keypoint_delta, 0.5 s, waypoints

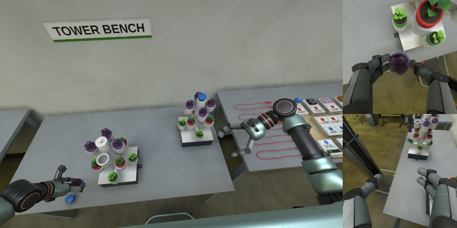R 230 555 278, -77 57 -29, -35 0 94, 75, tips 0 -47 146, 12 46 146, -12 46 147. L -425 714 161, 8 94 34, 97 0 -24, 39, tips 0 28 145, 12 -27 147, -12 -27 147. Base. Head -5 52. Camera 1634, 0 79 62, 100 0 0

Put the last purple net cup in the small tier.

R498499500501501497498502505i500501500m500500500 L498501500487500504515500497t500491498i500506498m500507499 B481445500
